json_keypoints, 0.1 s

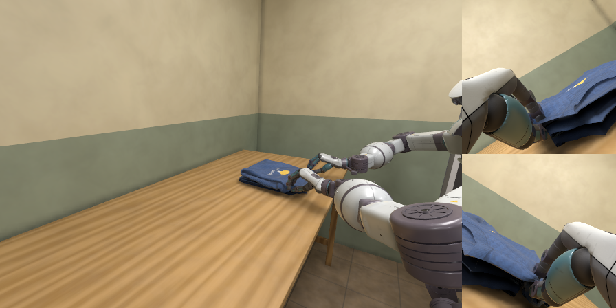R 759 -173 43, 72 13 -68, 67 12 73, 0, tips 22 46 154, 30 64 155, 6 62 155. L 753 138 49, 71 -20 -68, -65 19 -73, 0, tips 21 -50 154, 30 -72 155, 6 -65 156. Base. Camera 447 1113 454, 54 -81 -24, -83 -56 0
{"right": {"points": [672.6, -189.4, 124.6, 752.5, -174.4, 35.9, 765.9, -172.0, 50.5], "thumb": [22.1, 45.8, 154.3], "index": [30.4, 64.3, 155.4], "middle": [5.9, 62.2, 155.4]}, "left": {"points": [668.6, 161.5, 130.3, 746.7, 139.5, 41.3, 759.7, 135.7, 56.0], "thumb": [21.5, -50.4, 153.7], "index": [29.8, -71.7, 154.5], "middle": [5.7, -64.6, 155.9]}, "base": [0.0, 0.0, 0.000]}

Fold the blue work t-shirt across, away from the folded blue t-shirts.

{"right": {"points": [673.5, -189.2, 125.7, 753.3, -173.7, 36.9, 766.6, -171.3, 51.5], "thumb": [23.6, 66.6, 147.2], "index": [29.1, 49.1, 149.4], "middle": [6.5, 55.3, 152.0]}, "left": {"points": [668.8, 160.1, 130.6, 746.5, 138.1, 41.3, 759.7, 134.3, 55.9], "thumb": [22.8, -69.0, 147.4], "index": [29.5, -61.5, 151.0], "middle": [6.3, -56.7, 152.3]}, "base": [0.1, 0.0, 0.000]}
